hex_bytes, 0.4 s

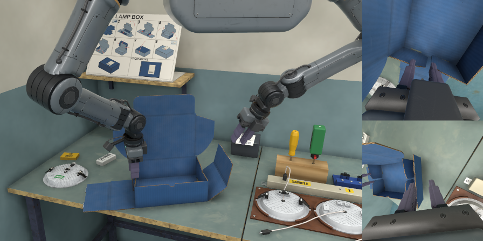R 214 496 1101, -42 88 21, 89 36 27, 30. L -164 600 1046, -4 99 16, 28 16 -95, 34. Base. Camera 687, 0 36 93, 100 -1 0

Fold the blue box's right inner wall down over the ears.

70DA14B58ABC80F7FD4628008008008008008009D9800800800
